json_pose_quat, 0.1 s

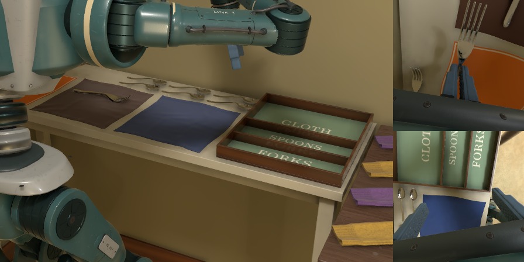R 418 -306 213, 0 -27 -96, -94 -34 10, 110. L 515 311 72, 4 0 -100, -100 -2 -4, 6. Base. Camera -829 -823 719, 79 40 -46, 45 -89 1
{"right": {"position": [0.418, -0.306, 0.213], "rotation": [0.112, 0.814, -0.565, 0.076], "gripper": 0.110}, "left": {"position": [0.515, 0.311, 0.072], "rotation": [0.014, -0.713, 0.701, -0.012], "gripper": 0.006}, "base": [0.000, 0.000, 0.000]}

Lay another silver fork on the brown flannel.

{"left": {"position": [0.500, 0.268, 0.072], "rotation": [0.008, -0.713, 0.701, -0.007], "gripper": 0.000}}
